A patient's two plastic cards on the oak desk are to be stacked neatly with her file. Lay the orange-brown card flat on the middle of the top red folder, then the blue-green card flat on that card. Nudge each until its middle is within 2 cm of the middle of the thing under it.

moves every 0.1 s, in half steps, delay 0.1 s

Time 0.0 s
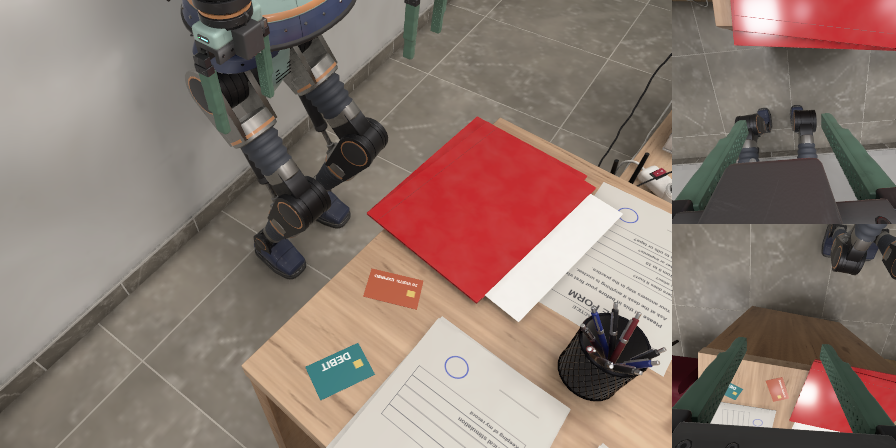C553 R467624392500600501560500580080e399575409 L535635448500600499440499420080e562573515

hold
R499502498500502500500
R498506492499508498500
R497514480501518496500
R497526472500528494500
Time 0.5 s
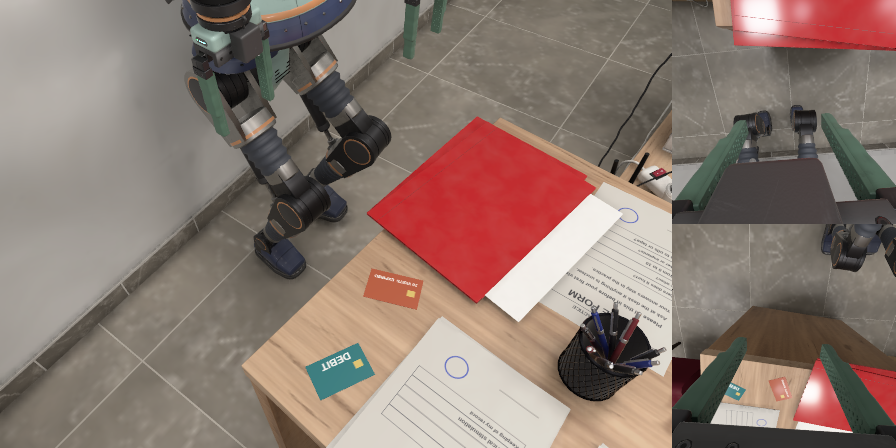C553 R467625391501600500564499577080e399576409 L535635448500600499440499420080e562573515

R499536465500534492500
R505546464501540489500e498580486
R518554466504542491500e510590483
R534558473502540493500e527580478
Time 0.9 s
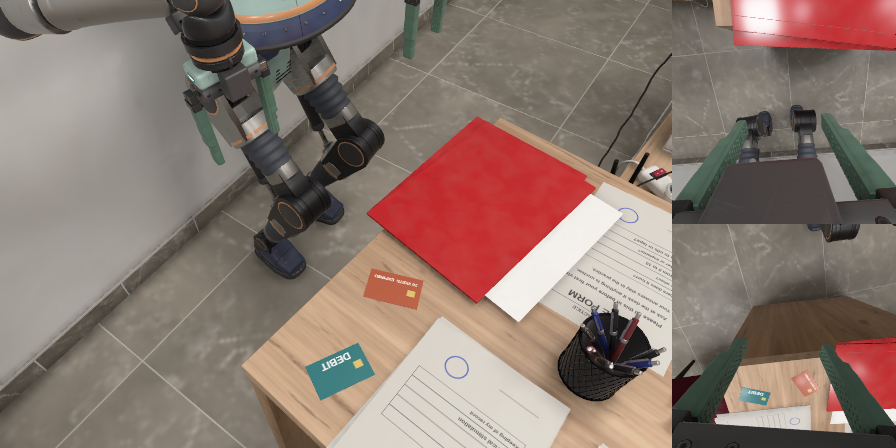C553 R468634384508600501582493557080e397589407 L535635448500600499440499420080e562573515

R544558478501538496500e540574479
R556548483499532496500e547568482
R560538491499526496500e551552483
R555528496499520498500e548538486
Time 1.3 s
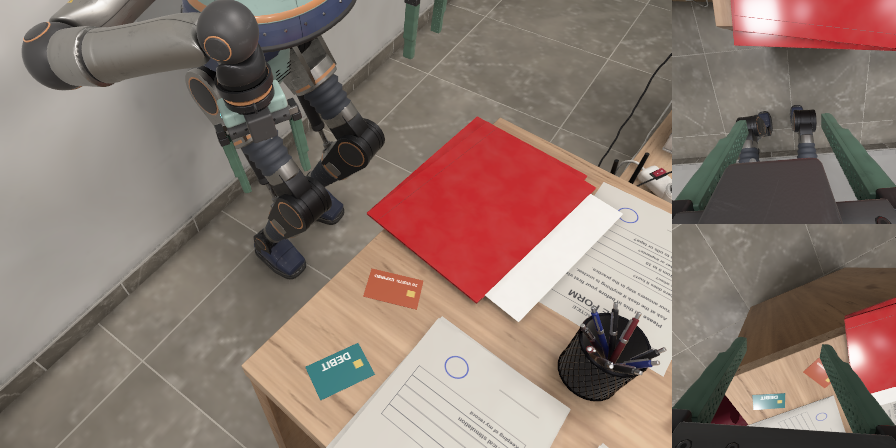C553 R478645379511599499594490533080e406606402 L535635448500600499440499420080e562573515

R545518499498514499500e541528489
R529510499498508499500e523512494
R512504499e510504497
hold
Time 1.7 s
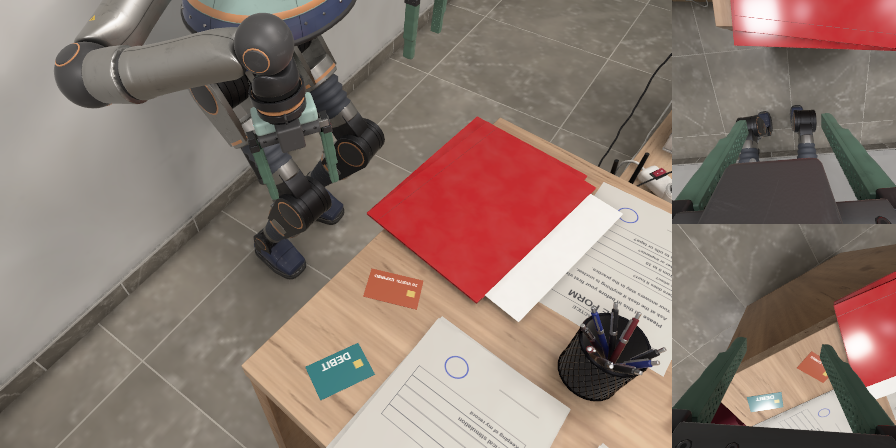C553 R487649379512599497596489524080e414612400 L535635448500600499440499420080e562573515

hold
R511502493501516502460
R525506483502534501460e535508491
R537512474505550503460e549510489
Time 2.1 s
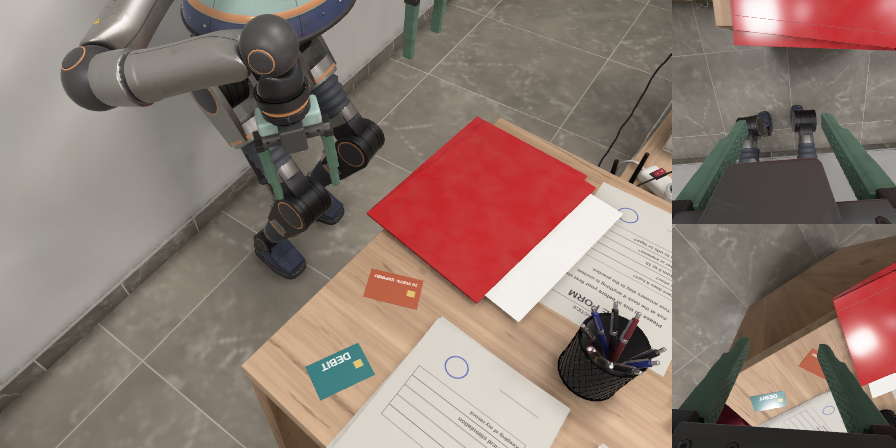C553 R489649378511599496598490516069e416613399 L535635448500600499440499420080e562573515

R543514468505562503463e559508489
R547516467507568502500e560504491
R549518467506570500500
R547520467506568500500
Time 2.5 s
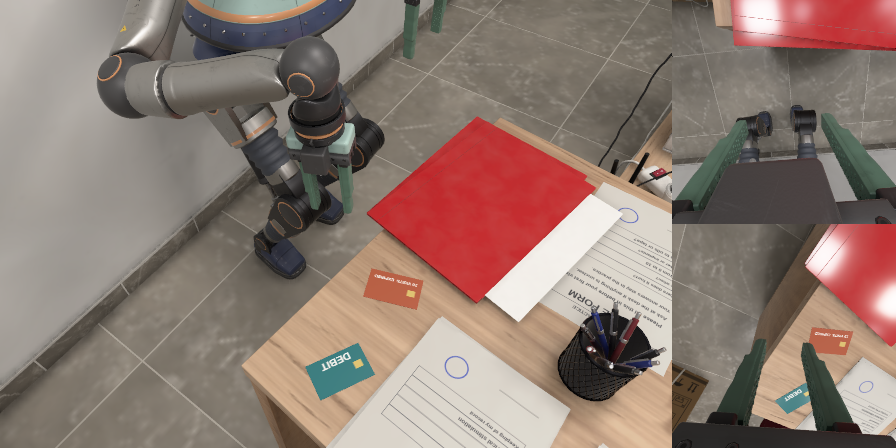C553 R498653371507600497595493469033e429615397 L535635448500600499440499420080e562573515

R547524467506568500500
R546526470506568498500
R546528470505568497500
R544532470505568497500
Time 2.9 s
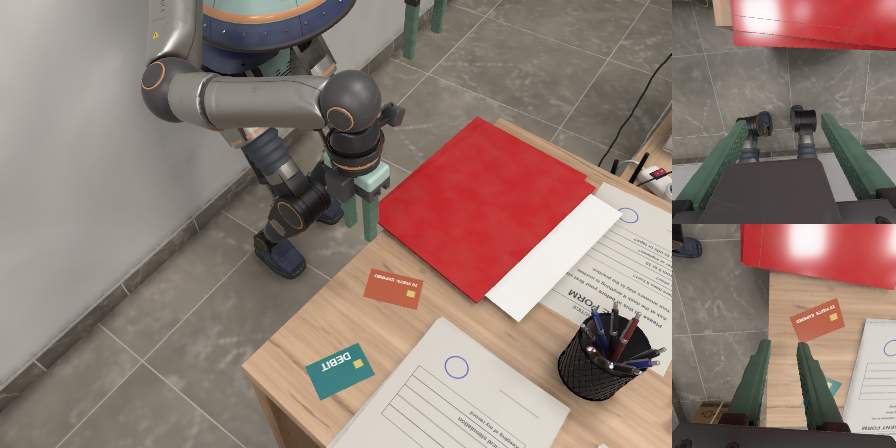C553 R508658364506600499567496426028e443617397 L535635448500600499440499420080e562573515

R544536472505568497500
R541540475503566495500
R538544478503568495500
R532550481504568493500
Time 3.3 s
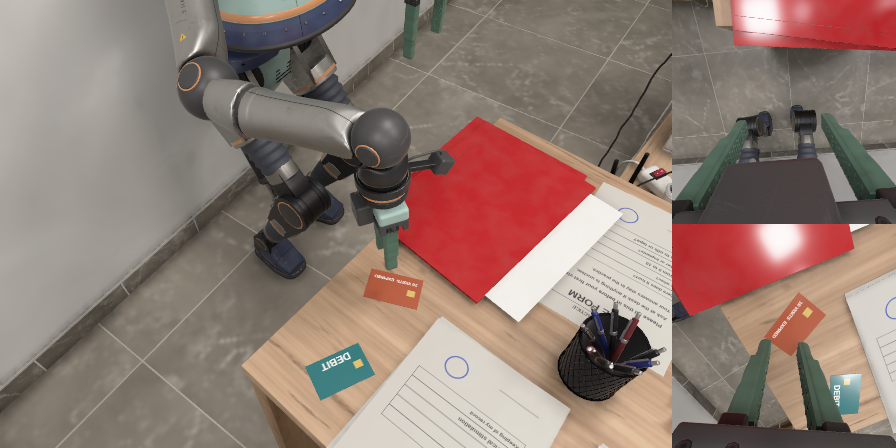C553 R518666358508600499521498402028e454618399 L535635448500600499440499420080e562573515

R525554485502566493500
R514548490501554496500
R507534496501540496500
R503516497499520496500
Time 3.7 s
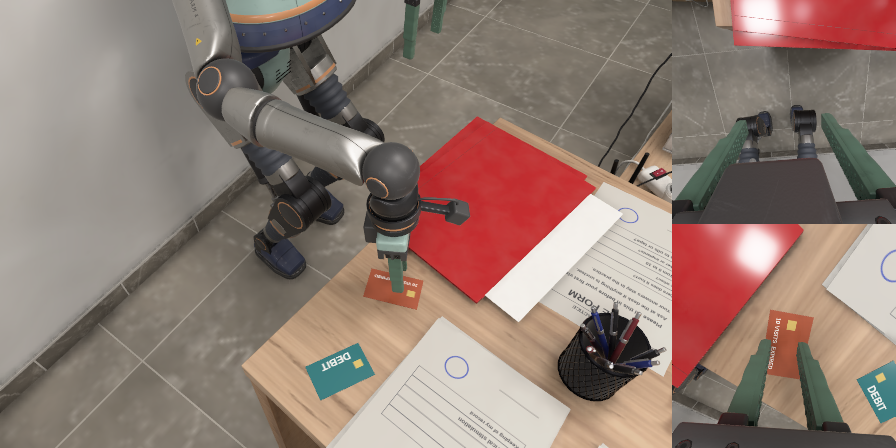C553 R522677355511599497476500403028e460621402 L535635448500600499440499420080e562573515

R500506500
R500500500500500500500
hold
hold
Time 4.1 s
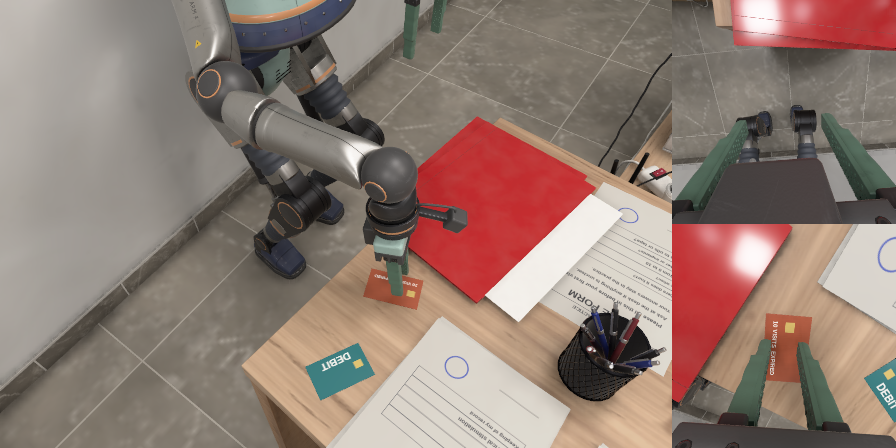C553 R522678355512599496471500404028e460622402 L535635448500600499440499420080e562573515

R497512497
R497526495
R499530496
R498522501
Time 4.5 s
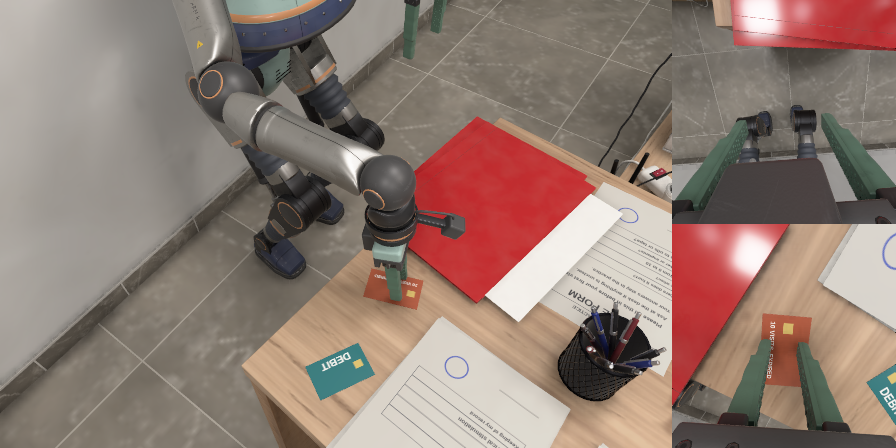C553 R522682354512599497471500404028e460623402 L535635448500600499440499420080e562573515

R488514509500512500500e482522503
R474514519501526502500
R461514527501532502500
R457514532502532501500
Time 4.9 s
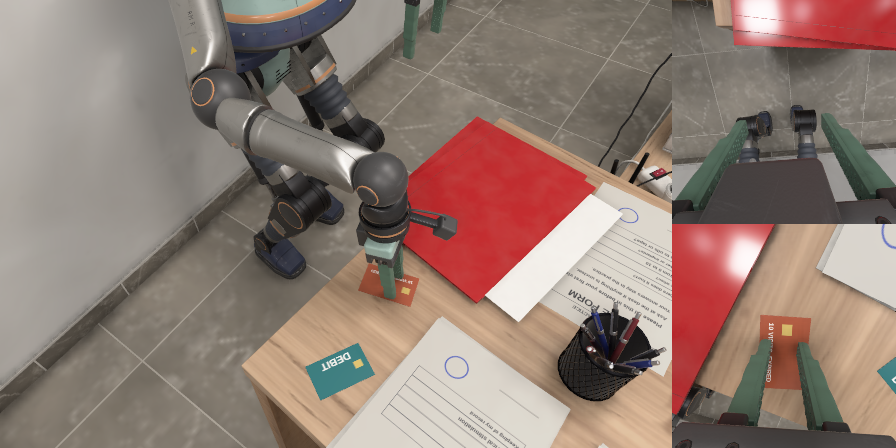C553 R519682357512599494460499408027e456626403 L535635448500600499440499420080e562573515

R455514534503532503500
R457514534503530503500
R460514531503532503500
R465514526503530503500
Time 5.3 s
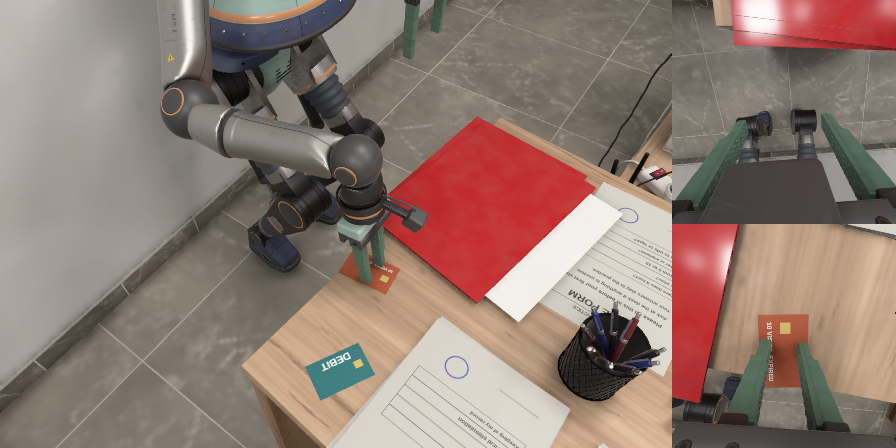C553 R511682363511599492440500420028e444631403 L535635448500600499440499420080e562573515

R477514516502518501500
hold
R495512503503502503500
hold
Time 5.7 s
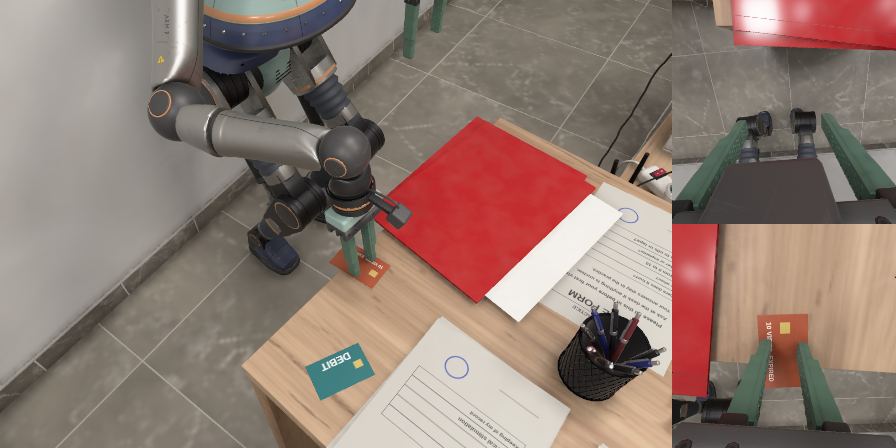C553 R508683366510599491431500427028e439632403 L535635448500600499440499420080e562573515

hold
R496502501
R497494503502498501538
R485490512500494500500
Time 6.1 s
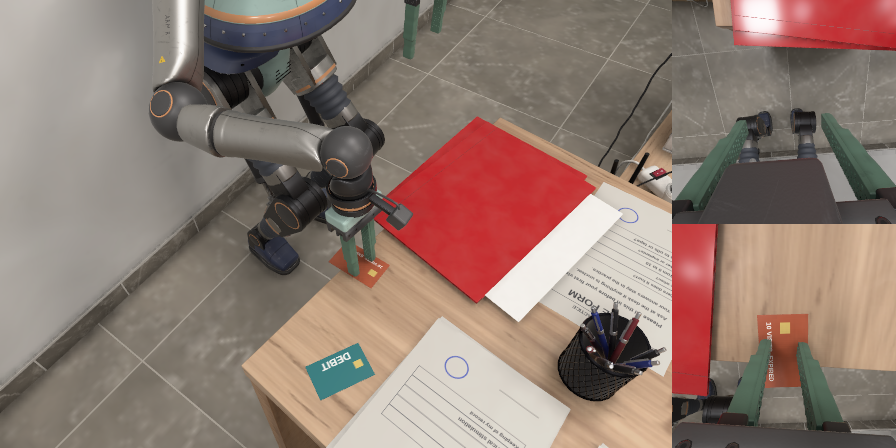C553 R508682366509599492431500428029e439632403 L535635448500600499440499420080e562573515

R471490522500488500500
R464496528500486500500
R467500525500486500500e458502507
R479502516
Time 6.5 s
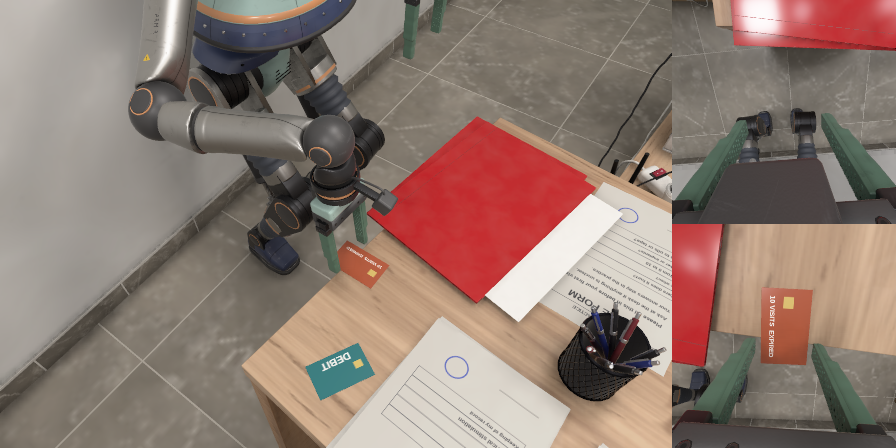C553 R502681371510599492438500422065e432631403 L535635448500600499440499420080e562573515

R493502506
hold
R502500499500498500500
hold
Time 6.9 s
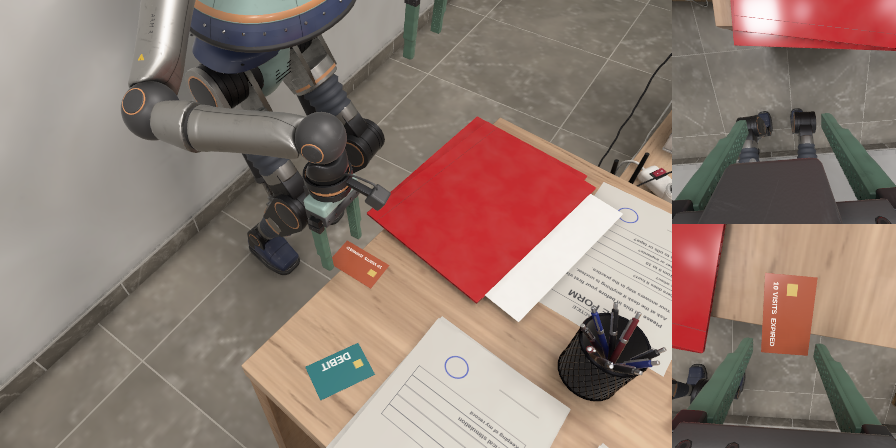C553 R500681372510599493439500420066e429632404 L535635448500600499440499420080e562573515

R500500500
R500502500
R498510499
R498516499500498500486
R498512499
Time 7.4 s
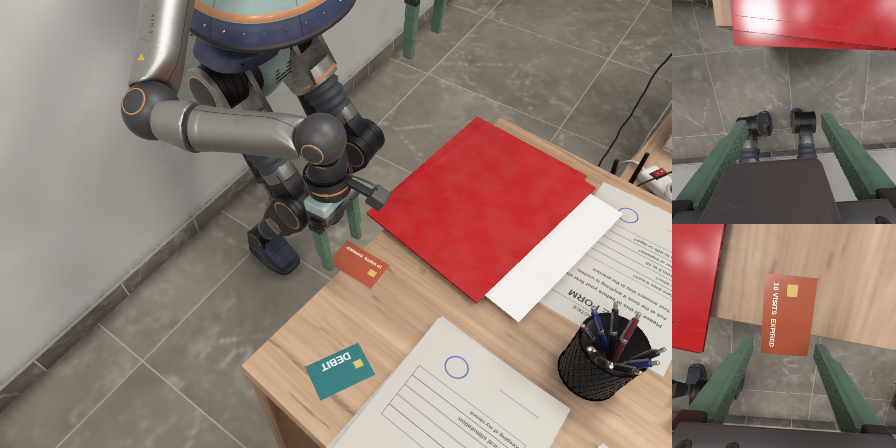C553 R500682372510599493440500420066e429632404 L535635448500600499440499420080e562573515

R500504500
hold
hold
hold
R500486500
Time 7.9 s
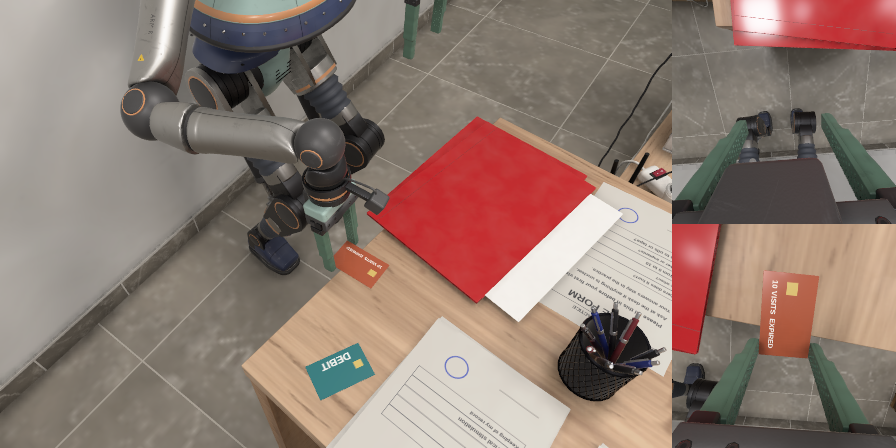C553 R500684372510599493441500419053e428632404 L535635448500600499440499420080e562573515

R504470501
R521460509501504502500
R543460522501506502500
R564468533502506501500
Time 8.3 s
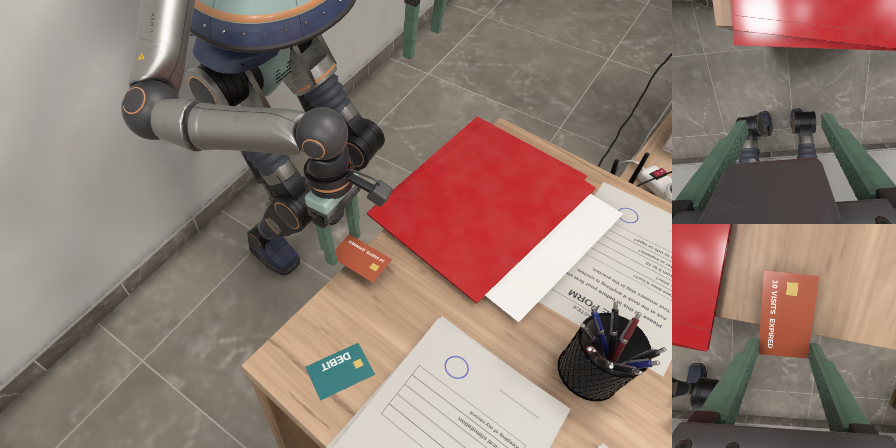C553 R502678373510599493440500420053e431631403 L535635448500600499440499420080e562573515

R578478540502506501500
R586486544501508502500
R588490543501508502500
R588494543502508501500e581488510
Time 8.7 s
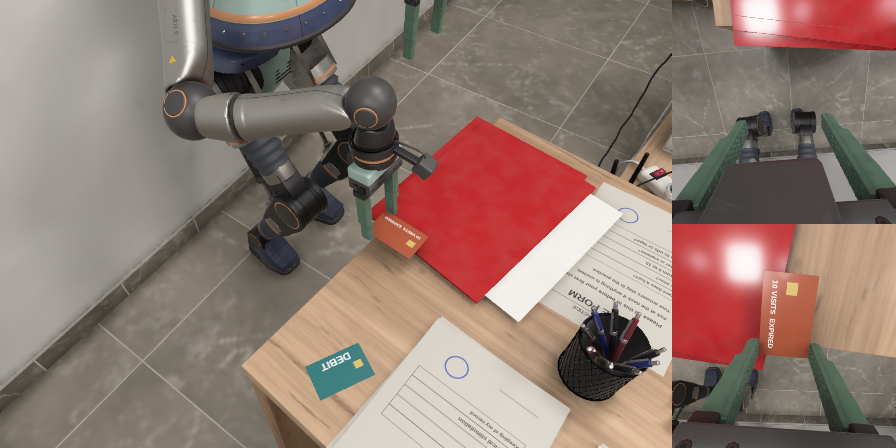C553 R518673381508599493436500423053e447632404 L535635448500600499440499420080e562573515

R588496543502508499500
R588500543500508500500
R588504543501508502500
R588510543502508501500
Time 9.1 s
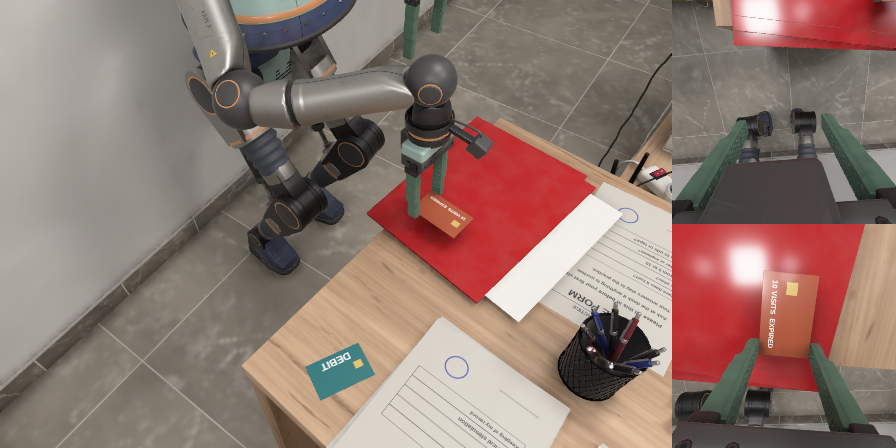C553 R537672390506600494431500427053e465629407 L535635448500600499440500420080e562573515

R583514542502508499500
R569522536500506500500
R552528526500506500500
R530526513
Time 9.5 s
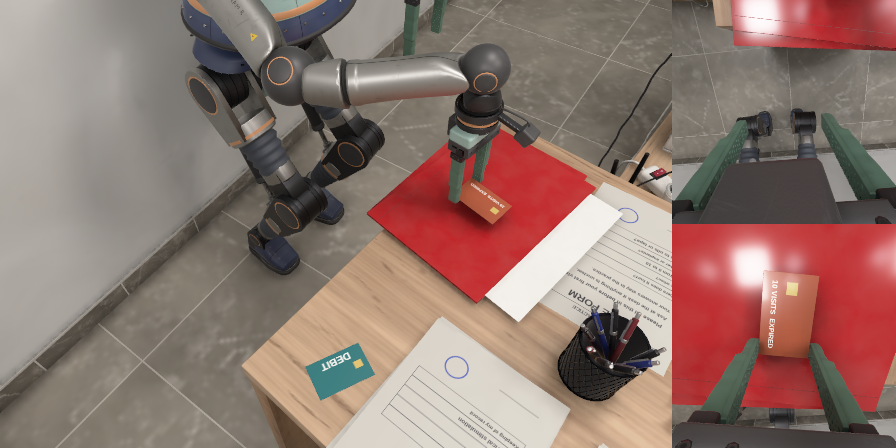C553 R555675399505600495427500431053e483625416 L535635448500600499440499420080e562573515

R509520504
R500510500
hold
R500500500
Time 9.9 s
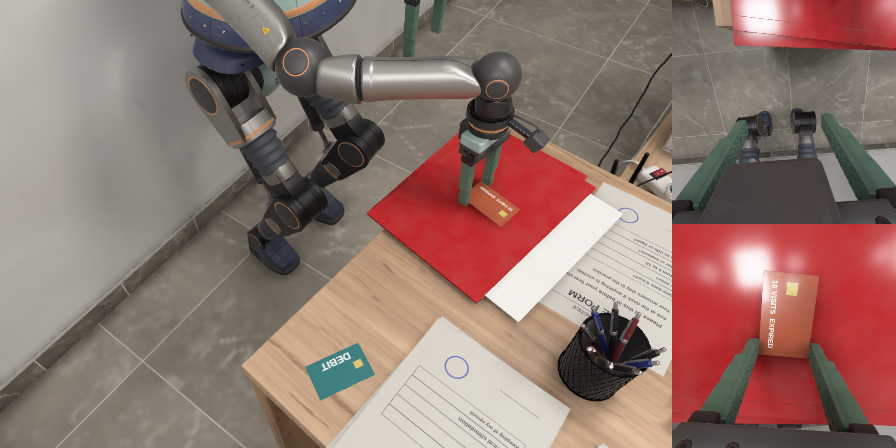C553 R559679401505600495426500433053e486625419 L535635448500600499440499420080e562573515

hold
hold
R497502505
R494504508
R490506509
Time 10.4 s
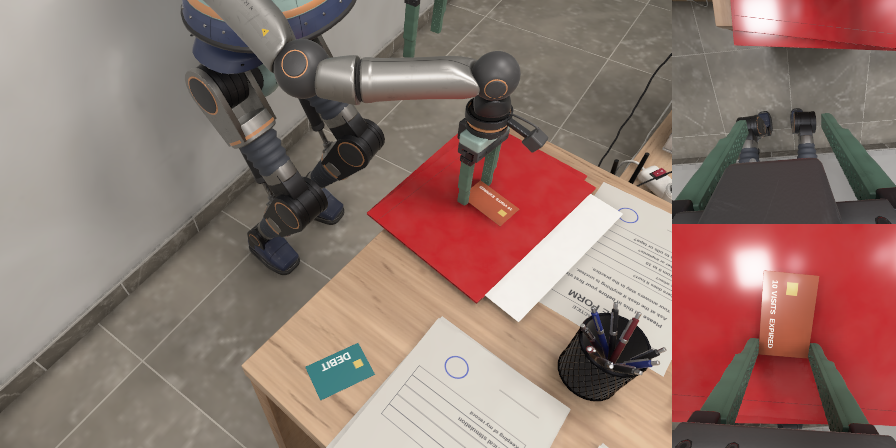C553 R558680401505600494426500433053e486626419 L535635448500600499440499420080e562573515

R492508508500500500510
R495508505
hold
hold
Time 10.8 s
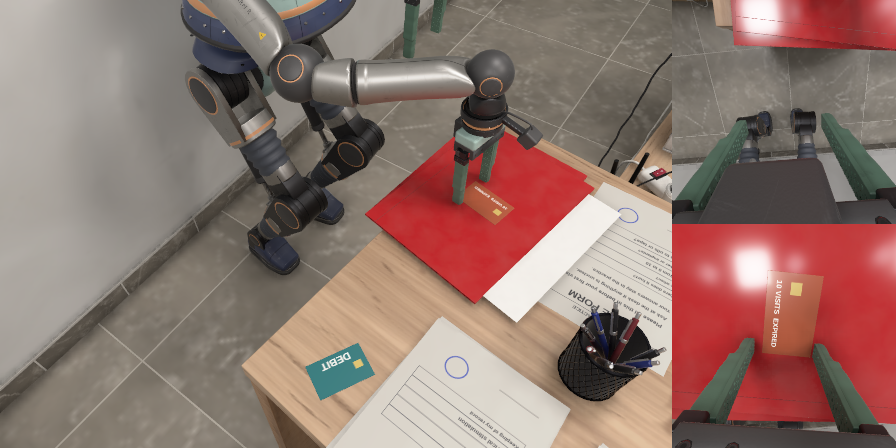C553 R557680403505600494426500433063e484627419 L535635448500600499440499420080e562573515

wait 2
R498494501
R499482498502500501495
R508480490499500498500
R514488484497500495468
R517498479495500495500
